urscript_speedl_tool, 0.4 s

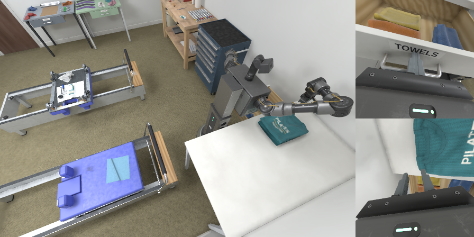R 1073 1039 811, 32 94 11, -82 33 -46, 33. L 829 1344 1247, 32 47 -83, -93 0 -36, 0. Base. Camera 2081, -2 84 54, 100 2 0

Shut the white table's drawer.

speedl(in_tool([0.000, 0.000, 0.000, 0.00, 0.00, 0.00]), a=5) # right
rq_move(179) # right
speedl(in_tool([0.015, 0.001, 0.029, 0.00, 0.00, 0.00]), a=5) # left
rq_move(255) # left
set_base([0.000, 0.000, 0.002])
